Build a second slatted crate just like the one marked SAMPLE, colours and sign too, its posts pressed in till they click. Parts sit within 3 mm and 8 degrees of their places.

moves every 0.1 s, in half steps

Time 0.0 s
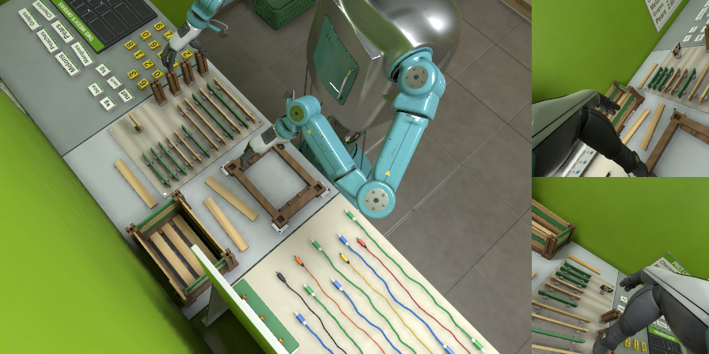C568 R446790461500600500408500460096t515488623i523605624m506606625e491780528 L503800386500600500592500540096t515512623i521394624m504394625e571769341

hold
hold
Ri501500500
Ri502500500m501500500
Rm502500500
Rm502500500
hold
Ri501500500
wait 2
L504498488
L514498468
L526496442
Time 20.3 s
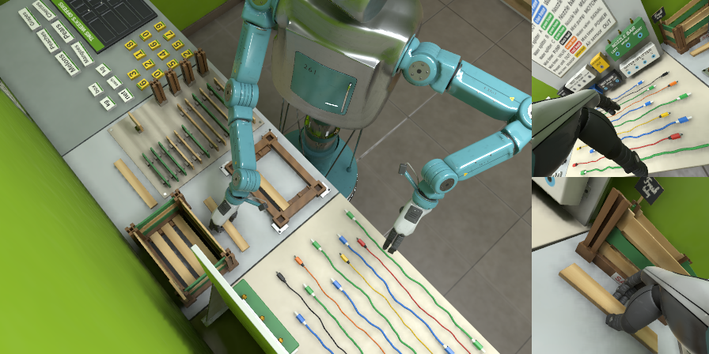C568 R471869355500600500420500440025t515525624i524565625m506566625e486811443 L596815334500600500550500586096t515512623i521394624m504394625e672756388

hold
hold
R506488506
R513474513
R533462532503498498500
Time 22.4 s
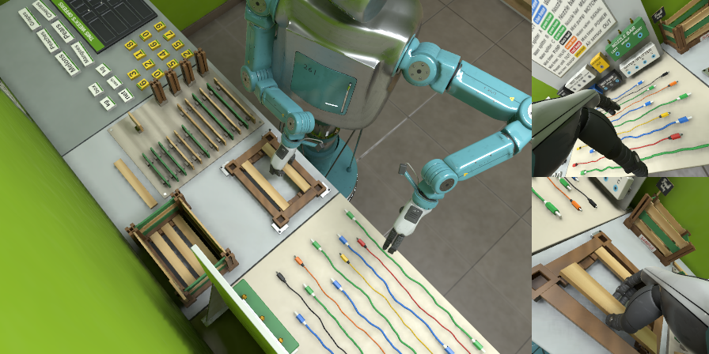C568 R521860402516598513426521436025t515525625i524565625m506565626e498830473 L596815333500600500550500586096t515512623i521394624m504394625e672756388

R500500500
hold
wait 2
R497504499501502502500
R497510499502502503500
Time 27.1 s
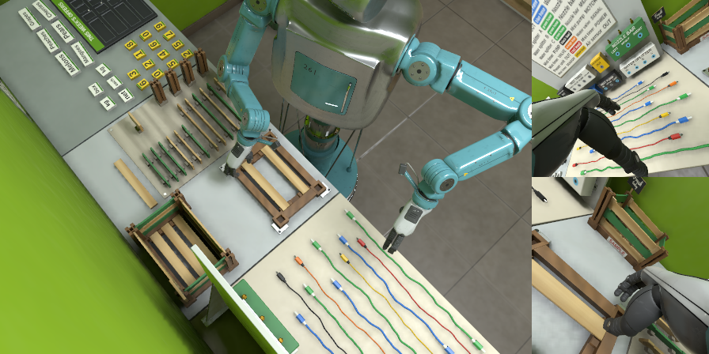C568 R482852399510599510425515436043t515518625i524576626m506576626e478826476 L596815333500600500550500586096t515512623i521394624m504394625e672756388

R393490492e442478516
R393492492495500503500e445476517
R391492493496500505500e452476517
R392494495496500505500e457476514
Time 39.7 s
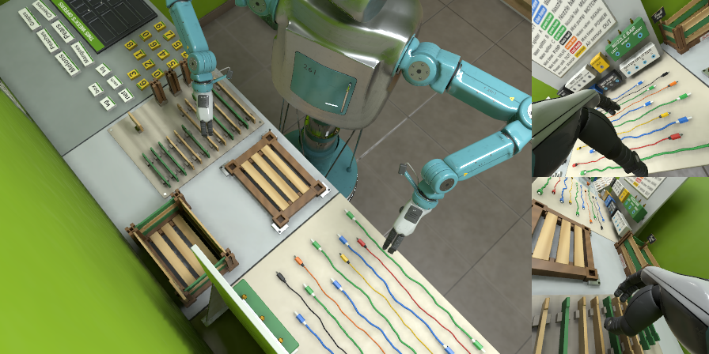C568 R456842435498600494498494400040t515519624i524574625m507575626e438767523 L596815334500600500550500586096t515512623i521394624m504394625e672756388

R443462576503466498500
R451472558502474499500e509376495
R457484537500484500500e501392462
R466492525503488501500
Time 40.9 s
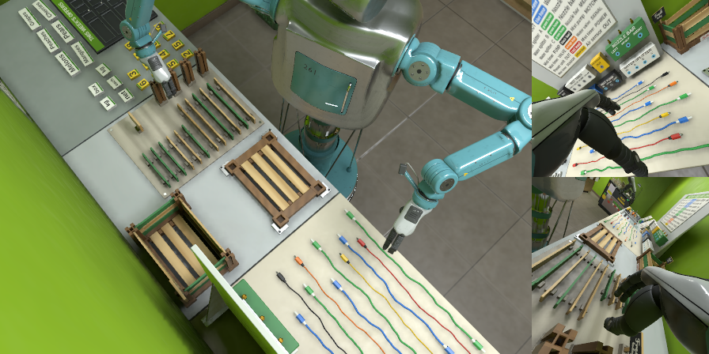C568 R420831465500600498553499415040t515519624i524574625m507575626e439722491 L596815333500600500550500586096t515512623i521394624m504394625e672756388

R427500558504468500500
R449510540503478501500
R469514523501488502500
R487510510
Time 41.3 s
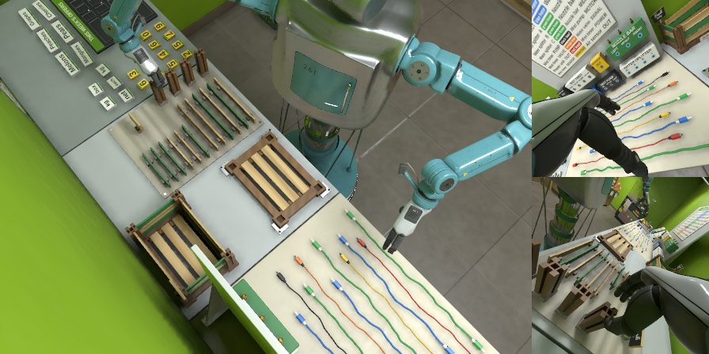C568 R410833473500600500565500424040t515519624i524574625m507575626e435730491 L596815333500600500550500586096t515512623i521394624m504394625e672756388

R497504502500498500500
hold
hold
hold
R498508501
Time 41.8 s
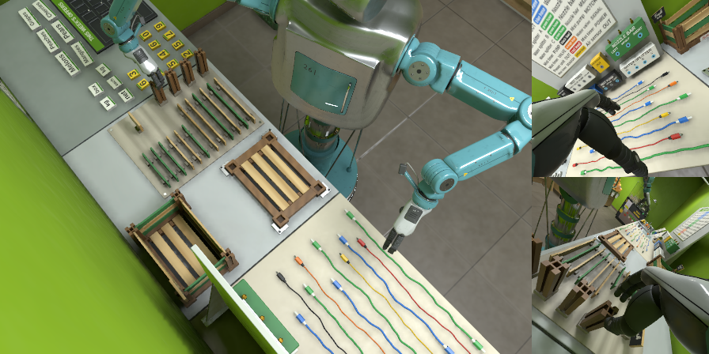C568 R410833473500600500565500424040t515519624i524574625m507575626e435731491 L596815333500600500550500586096t515512623i521394624m504394625e672756388

R498520501501500502500
R498532501
R499536498
R500532500
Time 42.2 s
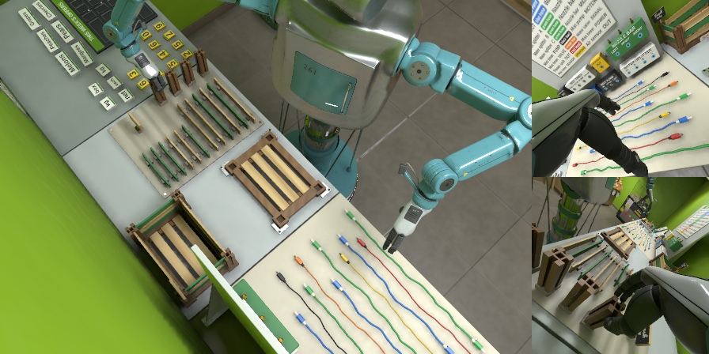C568 R410840473500600500565501424040t515519624i524574625m507575626e433735491 L596815333500600500550500586096t515512623i521394624m504394625e672756388

R498524501
R500514500
hold
hold
Rt500504500i500497500m500496500
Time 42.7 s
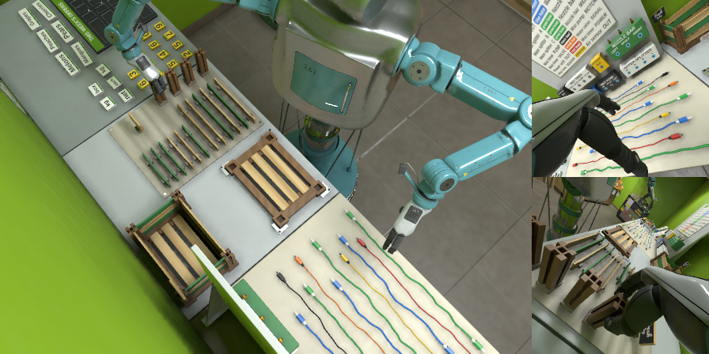C568 R410843473500600500565501424040t515519624i524574625m507575626e432738492 L596815333500600500550500586096t515512623i521394624m504394625e672756388

Rt500506500i500495500m500494500
Rt500506500i500495500m500494500
Rt500505500i500495500m500494500
Rt500504500i500495500m500494500
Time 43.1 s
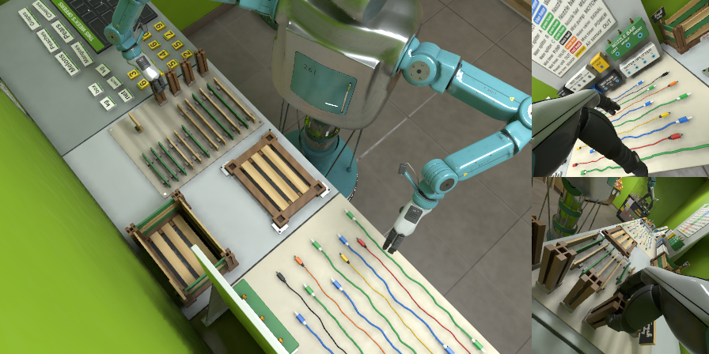C568 R410843473500600500565501424028t515525624i524569625m507568626e432738492 L596815333500600500550500586096t515512623i521394624m504394625e672756388

Rt500501500i500495500m500499499
Ri500499500m500498499
Rt501508498i500498499m499495498
Rt501516496i499495498m499492498
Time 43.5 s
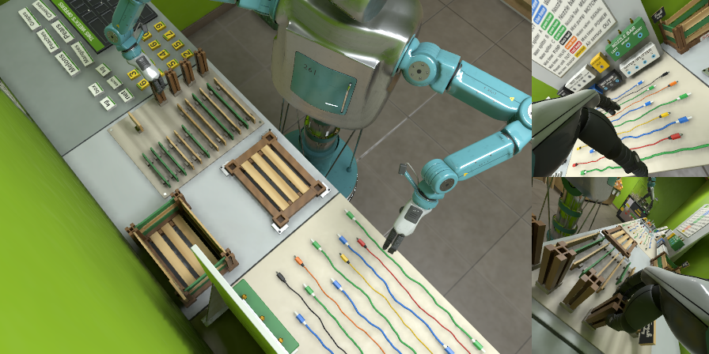C568 R410843473500600500565501424026t515525625i524567625m507566625e432738492 L596815333500600500550500586096t515512623i521394624m504394625e672756388

Rt502520495i499492498m499490497
Rt501519495i499492498
Ri499491498
hold
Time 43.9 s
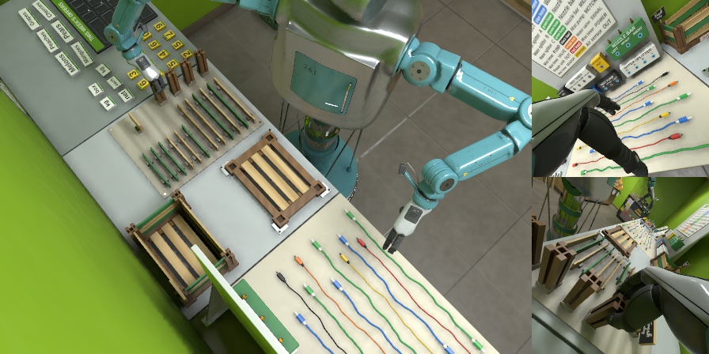C568 R410843473500600500565501424024t515527624i524566625m506566626e432738492 L596815333500600500550500586096t515512623i521394624m504394625e672756388

hold
hold
Re500502523
Re501504544
Re502506550
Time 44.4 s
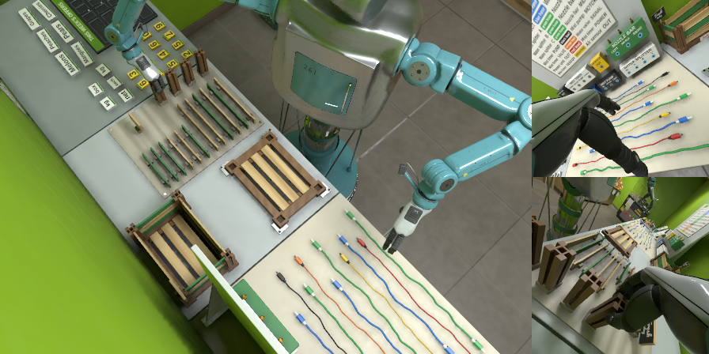C568 R410843473500600500565500424023t515527624i524566625m506566626e433738496 L596815333500600500550500586096t515512623i521394624m504394625e672756388

Re502510546
Re503512545
Re504514542
Re506514541
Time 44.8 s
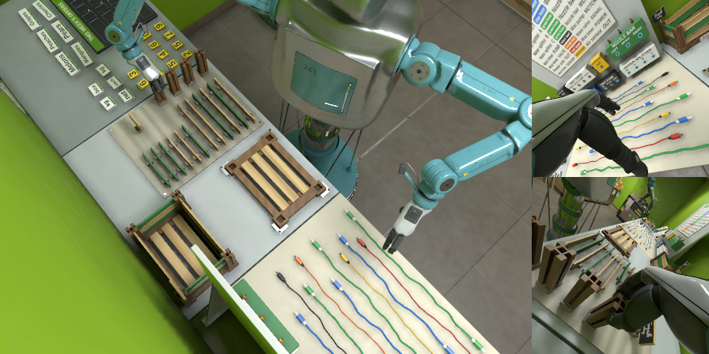C568 R410843473500600500565501424023t515527624i524566625m506566626e433741506 L596816333500600500550500586096t515512623i521394624m504394625e672756388

Re506518541
Re507522543
Re506524538
Re508526537
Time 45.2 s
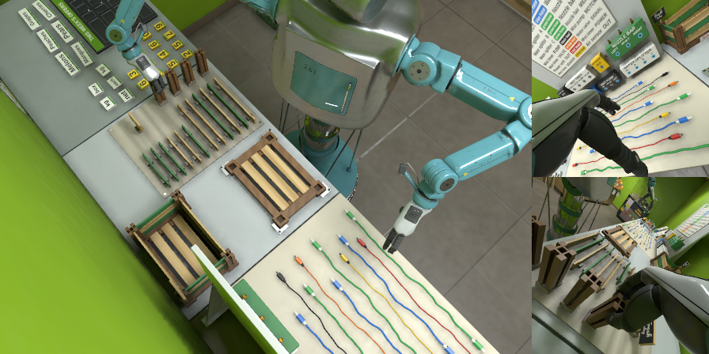C568 R410843473500600500565501424023t515527624i524566625m506566626e434745514 L596815333500600500550500586096t515512623i521394624m504394625e672756388

Re509526534
Re508524528
Re508524525
Re506526522
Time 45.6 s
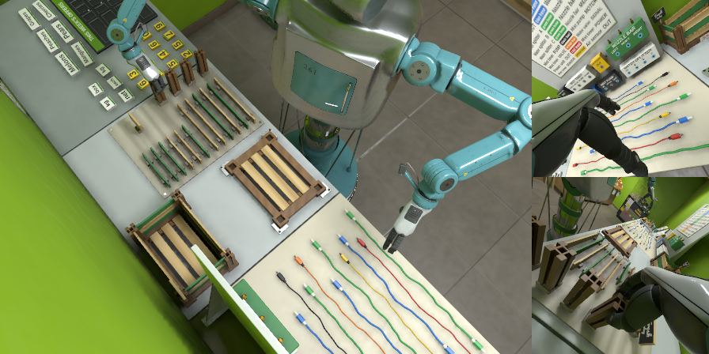C568 R410843473499600500565501424023t515527624i524566625m506566626e436751521 L596815333500600500550500586096t515512623i521394624m504394625e672756388

Re509520518
Re505518513
Re504516511 Le500502500
hold
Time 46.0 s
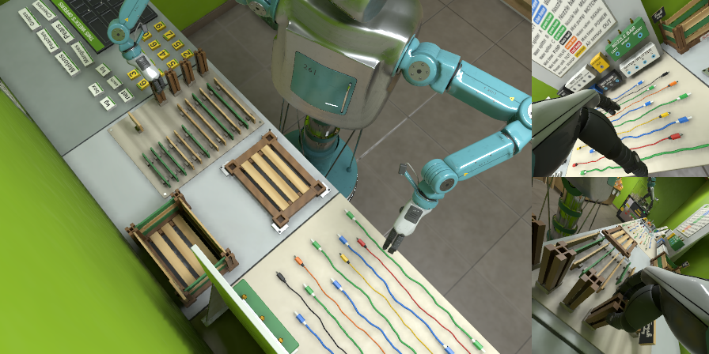C568 R410843473499600500565501424023t515527624i524566625m506566626e437755524 L596815333500600500550500586096t515512623i521394624m504394625e672756388

R500490500e504498507 Le498502501
R500472500
R514460485
R536458462
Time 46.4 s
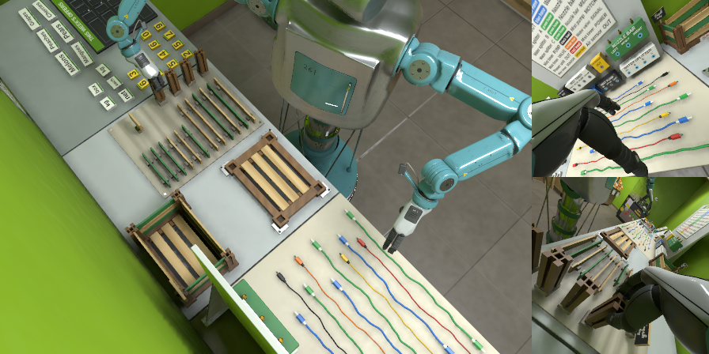C568 R411838472499600500565501424023t515527624i524566625m506566626e438751525 L596815333500600500550500586096t515512623i521394624m504394625e672756388

R556464441
R570476426
R575486418
R576488417
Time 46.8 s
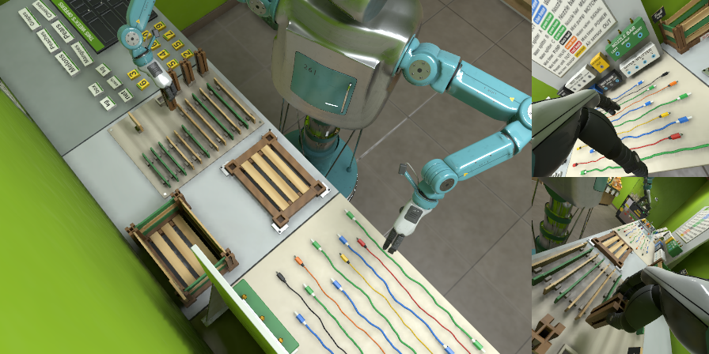C568 R424832458499600501565501424023t515527624i524566625m506566626e438746524 L596815333500600500550500586096t515512623i521394624m504394625e672756388

R576492417499500498500
R577494419
R574496421e507656500
R570496418e511656475
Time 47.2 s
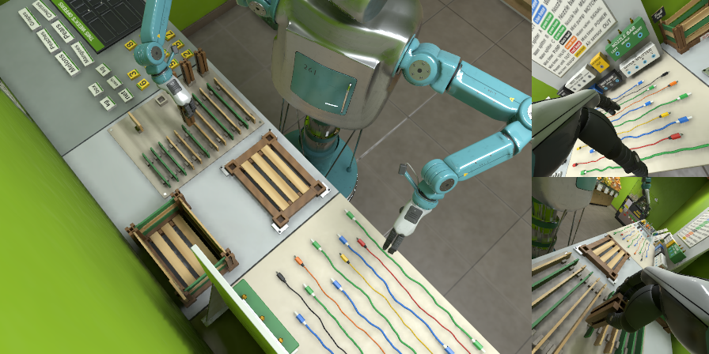C568 R441831441500600501565501424023t515527624i524566625m506566626e438766524 L596815333500600500550500586096t515512623i521394624m504394625e672756388

R573496412e506624440
R576498413
R577498414
R576500417
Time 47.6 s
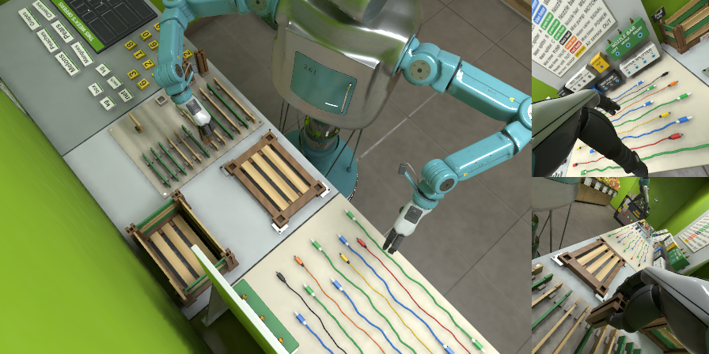C568 R457830422500600501565501424023t515527624i524566625m506566626e439789509 L596815333500600500550500586096t515512623i521394624m504394625e672756388

R577500419t500518495m500491497
R578500416
R578502416
R576502417
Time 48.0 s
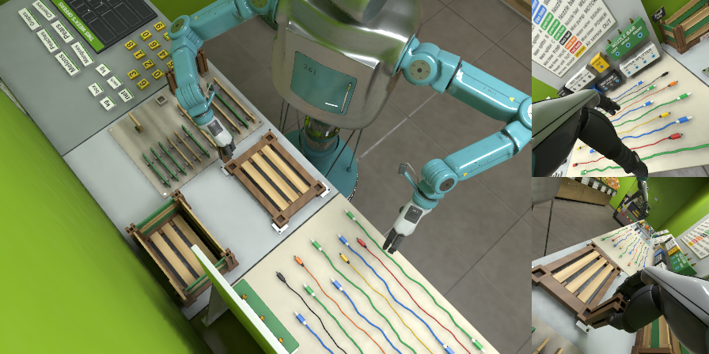C568 R473831405500600501565501424023t514527624i524566625m506566626e443800488 L596815333500600500550500586096t515512623i521394624m504394625e672756388

R575502418
R576504417
R577504419
R577504419
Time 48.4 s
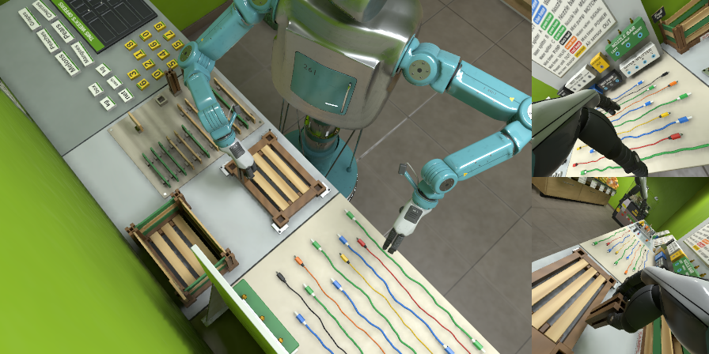C568 R490832387500600501565501424023t514527624i524566625m506566626e452805468 L596815333500600500550500586096t515512623i521394624m504394625e672756388

R576506417
R576508417
R576510417
R575512418
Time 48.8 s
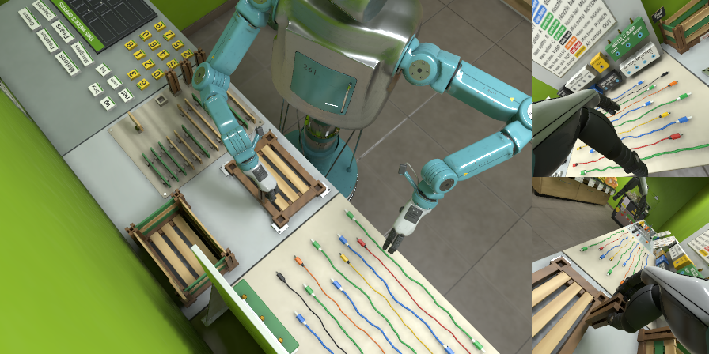C568 R506833370500600501565501424023t514527624i524566625m506566626e465805449 L596815333500600500550500586096t515512623i521394624m504394625e672756388

R565514429
R547516451
R525514471t502518494
R509508488
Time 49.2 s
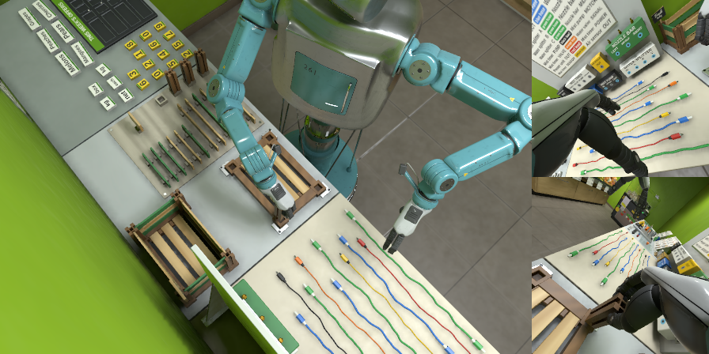C568 R517836358500600501565501424023t514527624i524566625m506566626e475802440 L596815333500600500550500586096t515512623i521394624m504394625e672756388

hold
hold
hold
hold
R500504500496504500500
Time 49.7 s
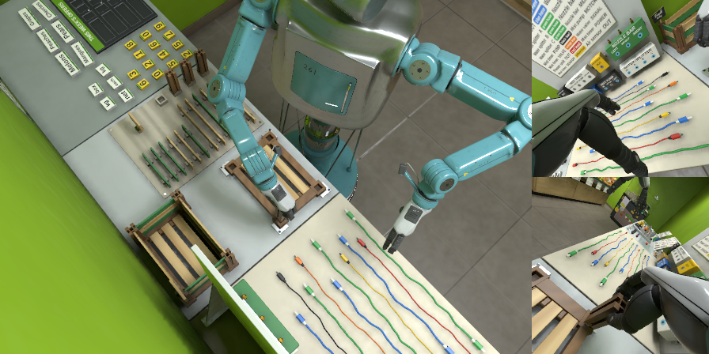C568 R517836358500600500565500424023t514527624i524566625m506566626e475802439 L596815333500600500550500586096t515512623i521394624m504394625e672756388

R500508500494506501500
R500510500
R498512501t503518495i498491497m500490496
R500514500
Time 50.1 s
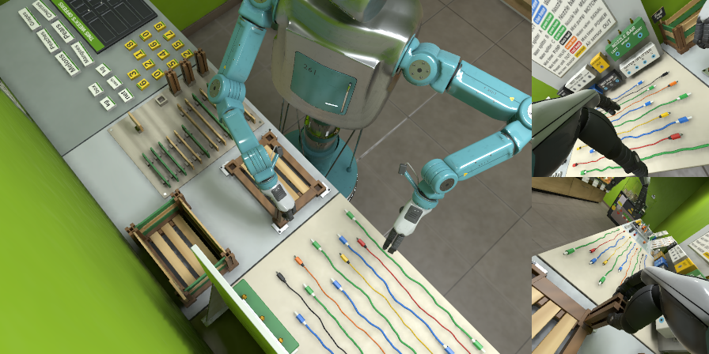C568 R517838358499600498563499422023t514527624i524566625m507566626e475804441 L596815333500600500550500586096t515512623i521394624m504394625e672756388

R500514500
R500510500
hold
hold
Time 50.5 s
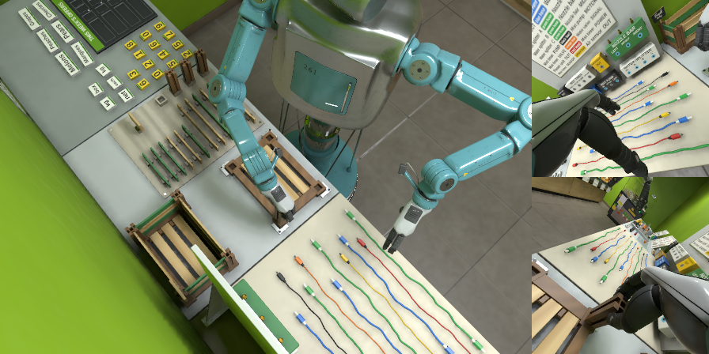C568 R517841358499600498563499422023t515527624i523566625m507566626e475805442 L596815333500600500550500586096t515512623i521394624m504394625e672756388

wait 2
R503506501t503526491i499487496m499487495
R503510501t503531488i498485495m499485493
R500514500498498501500t503532488i498484495m499484493
R500516500
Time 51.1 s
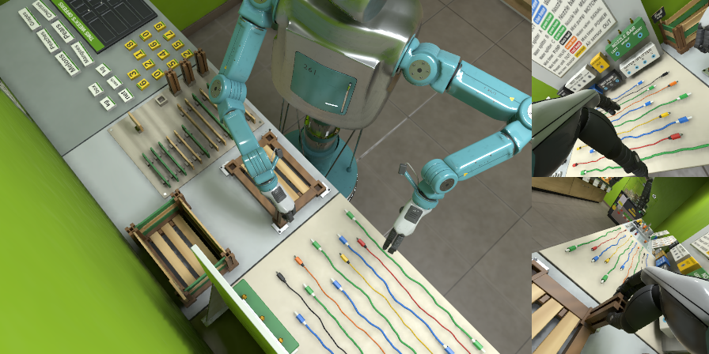C568 R517842358499600497563499423022t515528624i523565625m507565625e476806442 L596815333500600500550500586096t515512623i521394624m504394625e672756388

R500516500500498500500
R499522503
R498526501501498502500
R498528504
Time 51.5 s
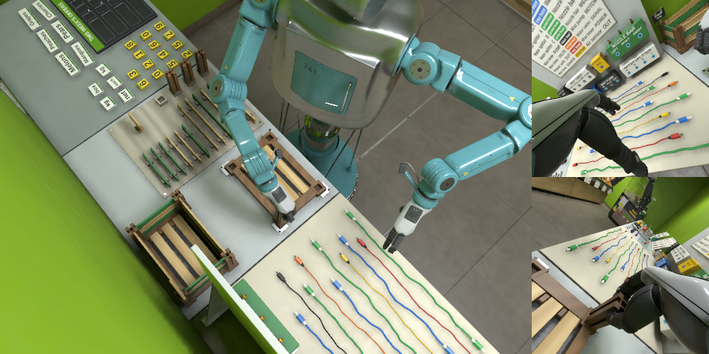C568 R517843357499600496564498424022t515528624i523564625m507564625e476806442 L596815334500600500550500586096t515512623i521394624m504394625e672756388

R499518503503498501500
R498506504
R499498503
R499490503
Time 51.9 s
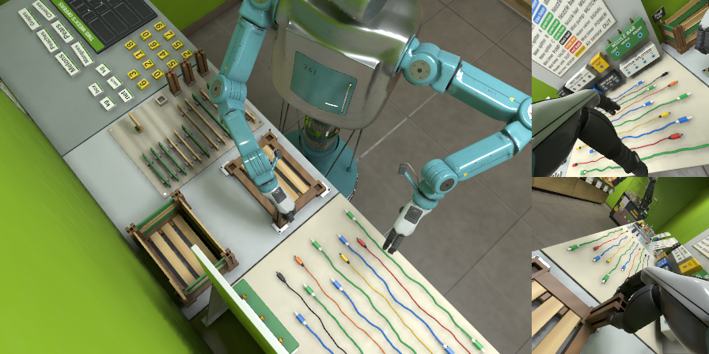C568 R517843358499600497565499424022t515527624i523565625m507564625e476806442 L596816333500600500550500586096t515512623i521394624m504394625e672756388

R499490503
R500492500
hold
hold
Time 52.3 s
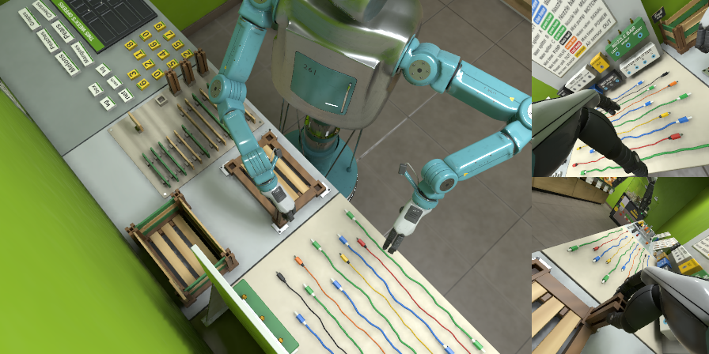C568 R517842358499600497565499424022t515527624i523565625m507564625e476805442 L596815333500600500550500586096t515512623i521394624m504394625e672756388

R500496500
hold
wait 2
R500502500
R500506500t502525492i499489497m498488496
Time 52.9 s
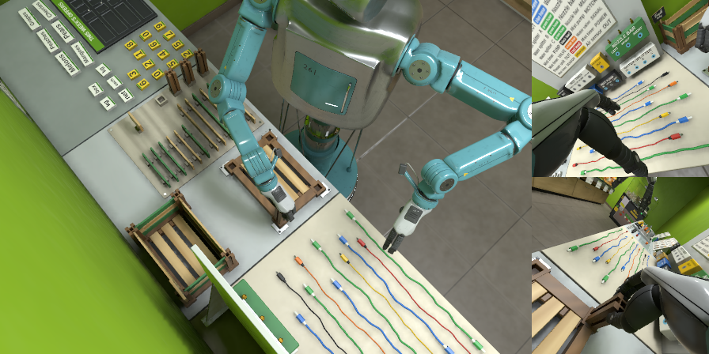C568 R517842358499600497565499424022t515527624i523565625m507564625e475805442 L596815333500600500550500586096t515512623i521394624m504394625e672756388

R500506500t500509498i500496499m499496499
Rt500499500i500501500m501500500
Rt500499500m501501500
Rt500499500i500502500m501502500
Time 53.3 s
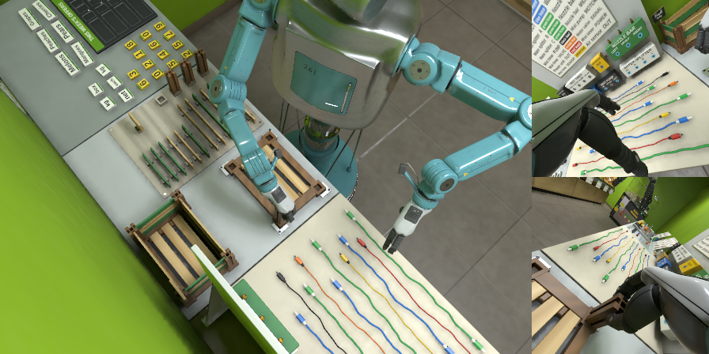C568 R517843358499600497565499424026t515525625i523566625m508566625e476805442 L596815333500600500550500586096t515512623i521394624m504394625e672756388

Rt500499500i500502500m500502500
Rt500495500i500506500m500505500
Ri500506500m499506500
Ri500504500m499504500
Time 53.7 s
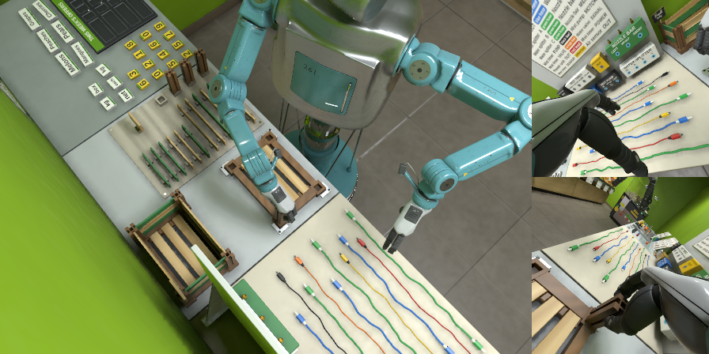C568 R517843358499600497565499424037t515520625i523572625m507572625e476805442 L596815333500600500550500586096t515512623i521394624m504394625e672756388

Rt500499500
Rt500501500
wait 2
R500480500
R500454500
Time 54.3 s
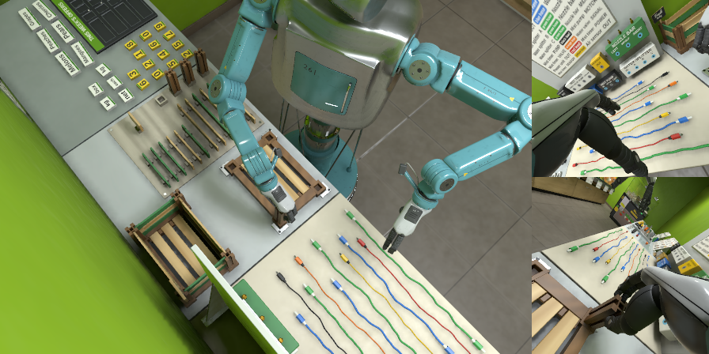C568 R517840358499600497565499424037t515521625i523573625m507572625e475805442 L596815333500600500550500586096t515512623i521394624m504394625e672756388

R500424500
R500400500
R500388500
R502392499
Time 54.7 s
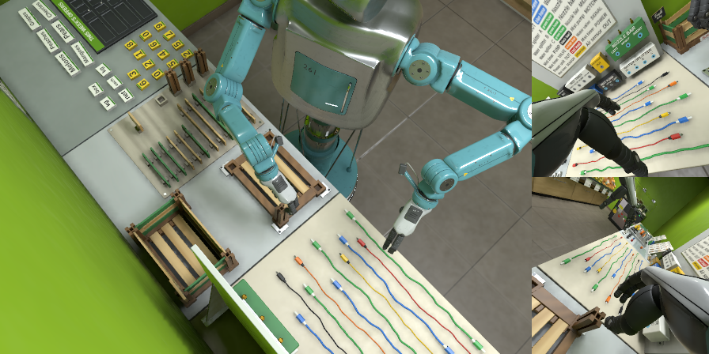C568 R517819358499600497565499424037t515521625i523573625m507572625e473798437 L596815333500600500550500586096t515512623i521394624m504394625e672756388

R500414500
R500440500
R500468500
hold
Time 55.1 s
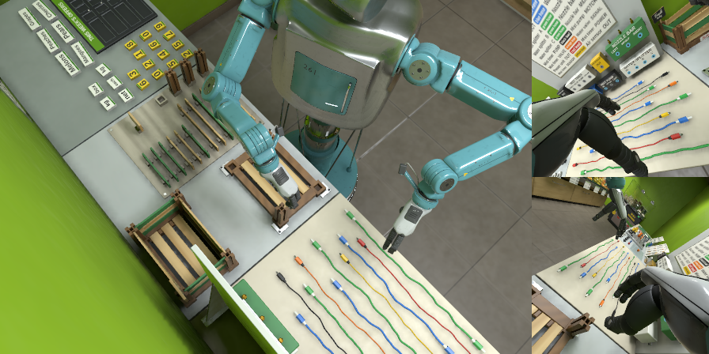C568 R517808358499600497565499424037t515521625i523573625m507572625e472792433 L596815333500600500550500586096t515512623i521394624m504394625e672756388

hold
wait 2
R503500501496496498500
R507496500494492494500e491502505
R514492501489486490500
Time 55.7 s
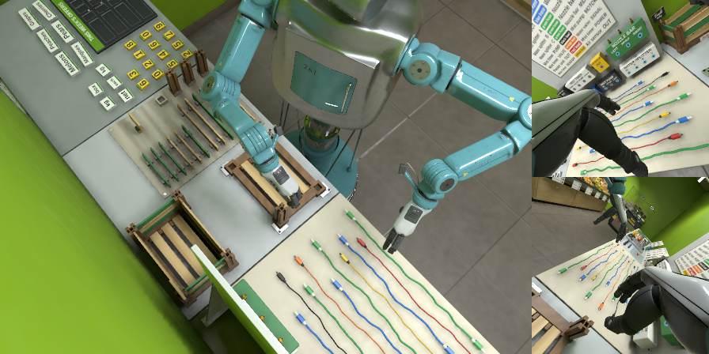C568 R518807358502600494568495427037t515521625i523573625m507572625e472792434 L596816333500600500550500586096t515512623i521394624m504394625e672756388

R519488500484480484500e487508513
R522484501478476478500e484512519
R523474503473476474500e483516522
R524464504466476471500e483520526
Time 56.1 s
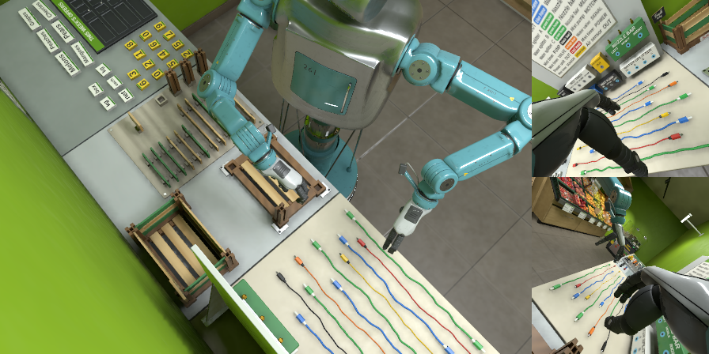C568 R524803358520596479577471442037t515521625i523573625m507572625e469794437 L596815333500600500550500586096t515512623i521394624m504394625e672756388

R521454504459476466500e481522530
R512444504452480463500e478522534
R500432504449488461500e477524539
R486420504445496458500e477524544
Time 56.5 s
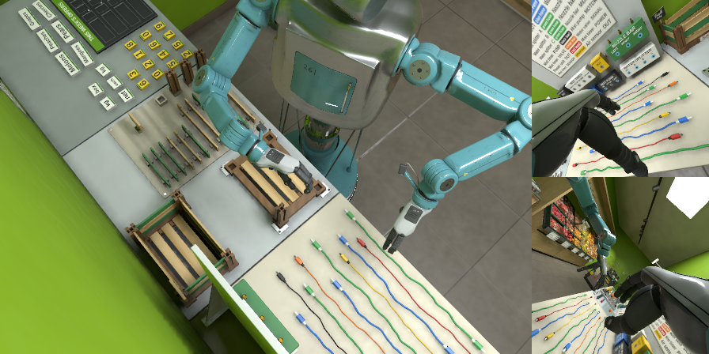C568 R527789357547574452569435469037t515521625i523573625m507572625e464799444 L596815333500600500550500586096t515512623i521394624m504394625e672756388

R468416501442508458500e477526547
R443414499442522458500e477526551
R417418498448534459500e477524556
R391428497457546463500e477520558
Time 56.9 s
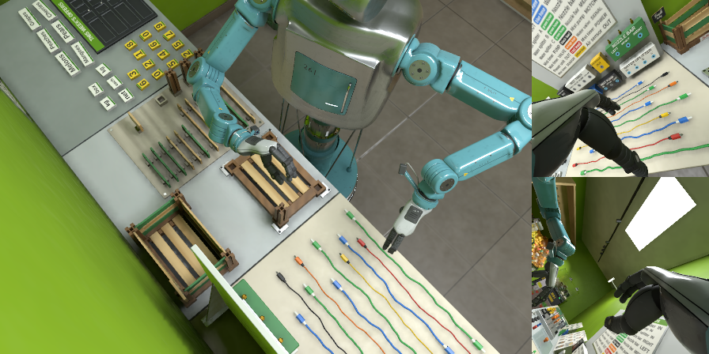C568 R513769356551533421543410490037t515521625i523573625m507572625e458804455 L596815333500600500550500586096t515512623i521394624m504394625e672756388

R369448495468558466500e479520562
R352476498483568471500e480518563
R341508502498574478500e481516565
R341542511515574486500e483512566
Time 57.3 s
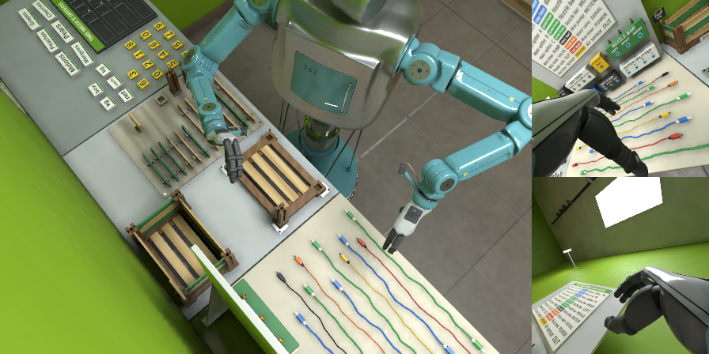C568 R480766355511519402518403483037t515521625i523573625m507572625e453807468 L596816333500600500550500586096t515512623i521394624m504394625e672756388

R347578521534572494500e483508566
R363608535550566498500e485502565
R385630553565554503500e485498565
R409640573575542509500e486494562
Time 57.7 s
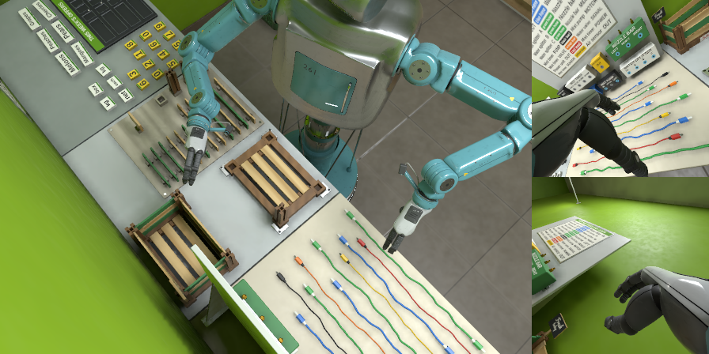C568 R451791365471555422503419442037t515521625i523573625m507572625e450807482 L596815333500600500550500586096t515512623i521394624m504394625e672756388

R430630586578530505500e486490555
R440592590568524489500e485486541
R444544585552526474500e485482525
R451510578538530466500e485482514
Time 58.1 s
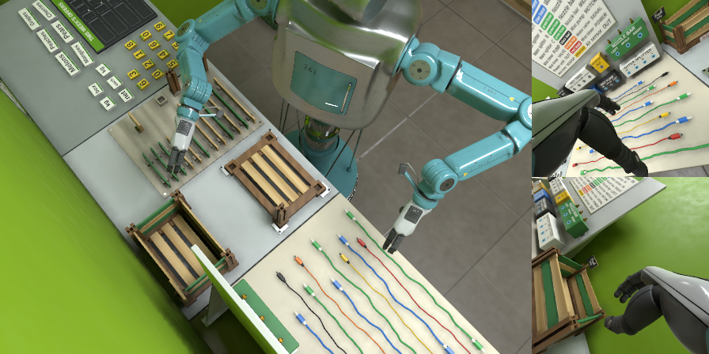C568 R438808385467585459483452414037t515521625i523573625m507572625e447805492 L596815333500600500550500586096t515512623i521394624m504394625e672756388

R461494575531530463500e486482508
R474490574528526465500e488482507
R485488569525522468500e490484506
R492488565523518472500e490486506
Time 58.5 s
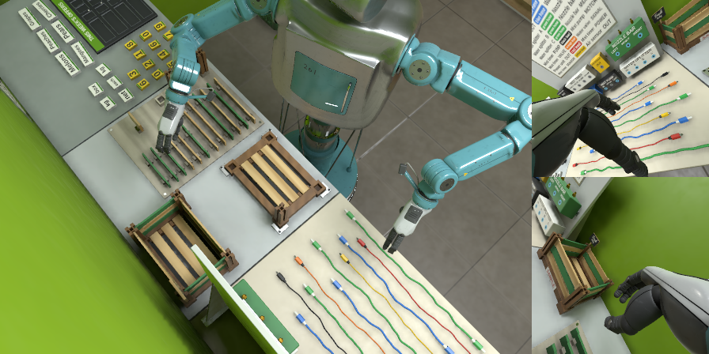C568 R434807401484597482459477412037t515521625i523573625m507572625e444801495 L596815333500600500550500586096t515512623i521394624m504394625e672756388

R498488559522514478500e491488505
R502488555519510482500e493490504
R504486546516508484500e493490504
R504490537513506487500e494492501
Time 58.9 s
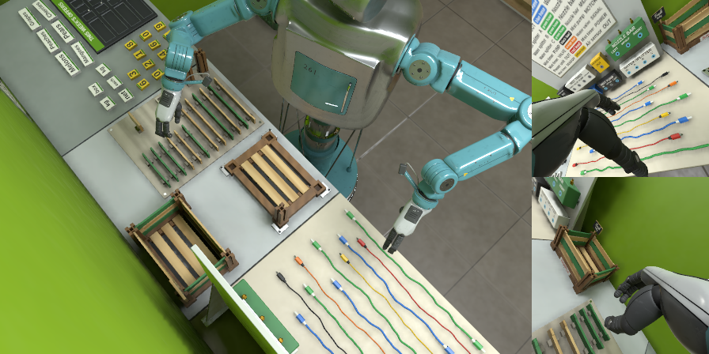C568 R435805413497600496452495413037t515521625i523573625m507572625e443799496 L596815333500600500550500586096t515512623i521394624m504394625e672756388

R502492527511504491500e496494500
R501496518506504494500
R501496509502502496500
hold
